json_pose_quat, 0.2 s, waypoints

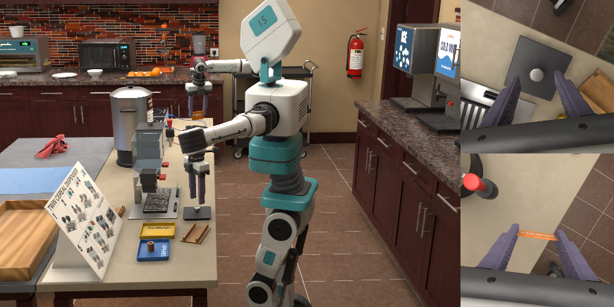R 546 -367 1064, 14 -15 -98, -74 -67 0, 63. L 306 238 877, 0 0 -100, -78 62 0, 58. Base. Camera -427 1995 1713, 30 -90 -32, -95 -32 0
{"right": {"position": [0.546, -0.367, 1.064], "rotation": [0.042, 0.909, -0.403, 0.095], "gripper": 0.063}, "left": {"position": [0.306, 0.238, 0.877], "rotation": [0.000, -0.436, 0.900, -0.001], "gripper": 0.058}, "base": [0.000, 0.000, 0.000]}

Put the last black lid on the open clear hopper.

{"right": {"position": [0.546, -0.367, 1.065], "gripper": 0.057}, "left": {"position": [0.306, 0.238, 0.868]}}
